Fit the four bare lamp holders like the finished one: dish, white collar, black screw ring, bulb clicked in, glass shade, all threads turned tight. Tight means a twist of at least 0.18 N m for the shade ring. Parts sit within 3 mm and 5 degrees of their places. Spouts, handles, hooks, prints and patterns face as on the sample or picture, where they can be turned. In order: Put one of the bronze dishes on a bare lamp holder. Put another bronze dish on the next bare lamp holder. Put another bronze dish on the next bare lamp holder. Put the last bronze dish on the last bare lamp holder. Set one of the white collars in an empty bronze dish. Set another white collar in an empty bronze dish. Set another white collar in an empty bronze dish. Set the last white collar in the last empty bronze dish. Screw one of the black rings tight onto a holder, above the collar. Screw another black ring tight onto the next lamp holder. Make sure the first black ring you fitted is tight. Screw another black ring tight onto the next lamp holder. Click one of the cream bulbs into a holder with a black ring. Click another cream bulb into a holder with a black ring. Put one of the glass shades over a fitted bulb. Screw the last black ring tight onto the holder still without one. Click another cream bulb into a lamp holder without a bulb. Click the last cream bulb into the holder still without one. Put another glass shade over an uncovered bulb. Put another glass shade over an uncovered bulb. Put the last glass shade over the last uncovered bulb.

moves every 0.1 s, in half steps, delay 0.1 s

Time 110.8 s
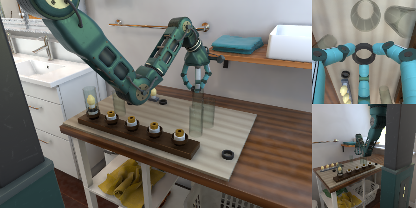C526 R534588469501600500412501453033t500475652i521512652m478513652e480570423

R395520488498488501500
R395520488498488501500
R393518489498488501500
R394516491498488501500
R394516491500488503500
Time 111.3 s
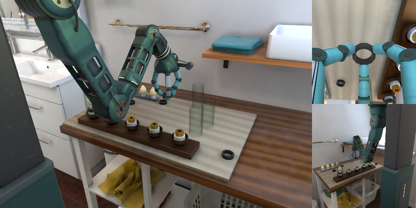C526 R506593466501600500417501444033t500475652i521512652m478513652e463579415

R396514490500486503500
R394512491501484502500
R394512491500482500500
R395512492498480501500
R398512493498480501500
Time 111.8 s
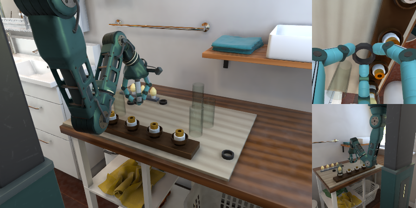C526 R478596463501600501426501433033t500475652i521512652m478513652e450583404

R403514492500480503500
R417518494500482503500
R438522495500484503500
R466524499
R487522500
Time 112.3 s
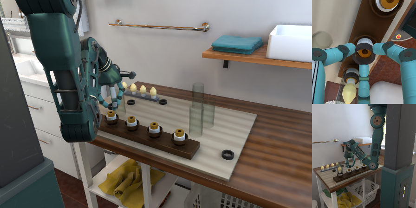C526 R454601461501600500439500421033t500475652i521512652m478513652e445584396

R500514500500500500500
hold
R500500500
hold
R500500500
R500502500
R502504499
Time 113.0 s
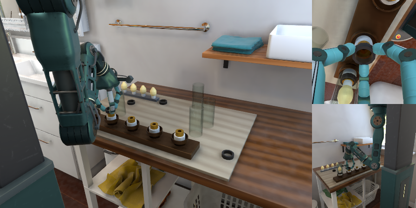C526 R453604461500600500439500420033t500475652i521512652m478513652e445584394

R502504499
R500504500
R500508500
R500510500
R500508500
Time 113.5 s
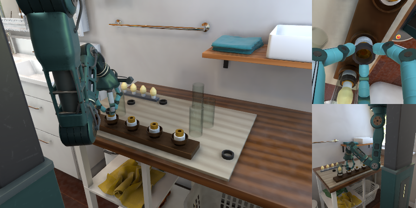C526 R453605461500600500439500420033t500475652i521512652m478513652e445584393

hold
hold
hold
R500502500
R500504500500498500500
R500502500500494500500
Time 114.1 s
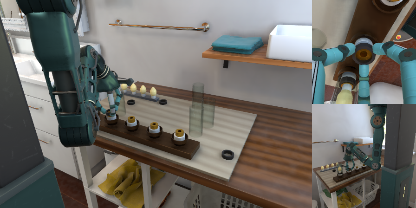C526 R453606461500600500440500420033t500475652i521512652m478513652e445585392

R500500500500490500500t500509497i488494495m512493495
R500500500500492500500t500503499i496498499m504498499
R500498500t500499500i501500500m499500500
R500498500t500499500m499501500
Rt500498500i501501500m499501500
R500498500t500498500i502501500m498501500
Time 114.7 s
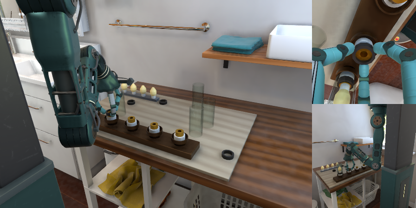C526 R453606461500600500444500417036t500473652i523513652m477513652e446585391

R499498498t500494500i505503500m495503500
R489504496t500493500i507504500m493504500
R483508488t500494500
R499506473
R519502455i502501500
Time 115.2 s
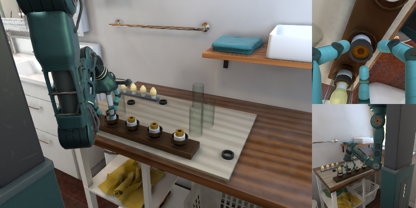C526 R451607460500600500444500417052t500465652i529517652m470517652e446585390

R514502446
R494502446
R468502459t500507499
R451502480
R445502507t500506499
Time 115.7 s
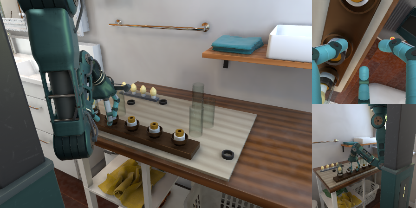C526 R450607448501600500443501418055t500464653i531518652m469518652e447584378

R449502529
R469502544t500498500
R492502552t500496501
R517500545t500495501
R537500535t500492502
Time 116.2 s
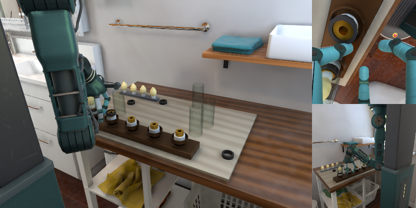C526 R442608456501600500444500417051t500471651i531518652m469518652e447584386

R549500515t500492502
R554502494t500493501
R544502471
R529502460
R509500453t500503500
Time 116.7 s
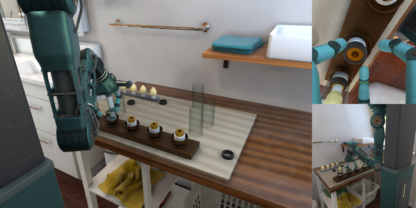C526 R452608457500600500444500417058t500459653i531518652m469518652e446585387

R487500454t500504500
R469502466t500505499
R452502481t500507499
R445500507t500507499
R446500532
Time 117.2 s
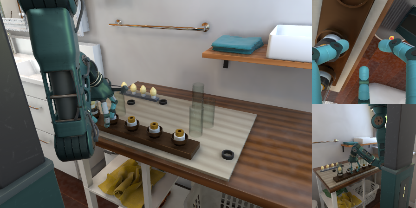C526 R447608447501600500443500418054t500465652i531518652m469518652e448584377

R467500549
R492502555
R520502548t500495501
R538500533t500494501
R548500513t500493501
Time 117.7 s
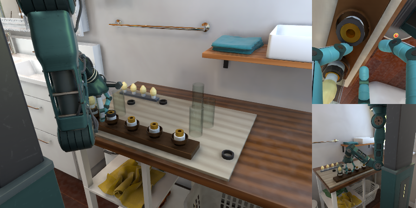C526 R443608458500600500444500417051t500470651i531518652m469518652e446585388

R554502491t500494501
R545502470
R532500463
R515500473t500503500
R503500490t500504500
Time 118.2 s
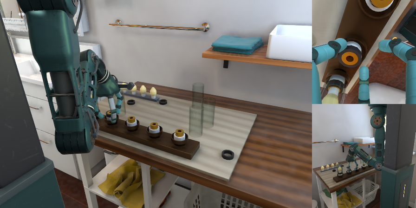C526 R454608454500600500444500417058t500460653i531518652m469518652e446584384

Rt500504499
Rt500504499
R498500497t500504499
R492500481t500504499
R483502465
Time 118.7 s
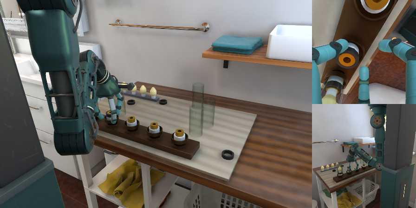C526 R454608454501600500444500417056t500462653i531518652m469518652e446584383

R466502466t500506499
R453502478
R448500505t500504499
R452502527
R467502543t500498501
